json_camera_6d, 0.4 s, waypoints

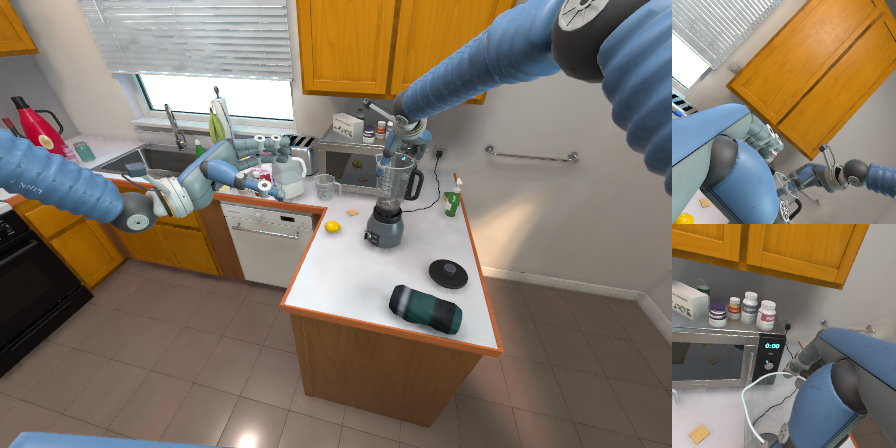R 207 -219 941, -17 58 80, 66 -53 53, 123, tips 35 7 201, 39 160 201, 6 152 201, -23 138 198. L -138 -139 634, 99 4 15, 6 79 -61, 154, tips 26 17 196, 37 -167 199, 7 -168 200, -22 -169 194. Camera 772, 0 -79 -62
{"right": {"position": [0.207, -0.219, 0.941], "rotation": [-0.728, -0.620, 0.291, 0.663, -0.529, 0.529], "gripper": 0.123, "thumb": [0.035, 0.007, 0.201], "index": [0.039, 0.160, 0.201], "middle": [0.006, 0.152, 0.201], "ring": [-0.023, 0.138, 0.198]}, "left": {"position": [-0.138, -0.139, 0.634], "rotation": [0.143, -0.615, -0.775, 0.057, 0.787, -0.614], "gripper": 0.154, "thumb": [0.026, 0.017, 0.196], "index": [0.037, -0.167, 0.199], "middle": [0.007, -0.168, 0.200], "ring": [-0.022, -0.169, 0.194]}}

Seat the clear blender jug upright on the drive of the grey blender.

{"right": {"position": [0.208, -0.210, 0.947], "rotation": [-0.730, -0.617, 0.294, 0.662, -0.532, 0.527], "gripper": 0.109, "thumb": [0.032, 0.038, 0.201], "index": [0.039, 0.148, 0.204], "middle": [0.006, 0.140, 0.201], "ring": [-0.022, 0.127, 0.198]}, "left": {"position": [-0.138, -0.139, 0.633], "rotation": [0.145, -0.615, -0.776, 0.057, 0.788, -0.614], "gripper": 0.154, "thumb": [0.026, 0.017, 0.196], "index": [0.037, -0.167, 0.199], "middle": [0.007, -0.168, 0.200], "ring": [-0.022, -0.169, 0.194]}}
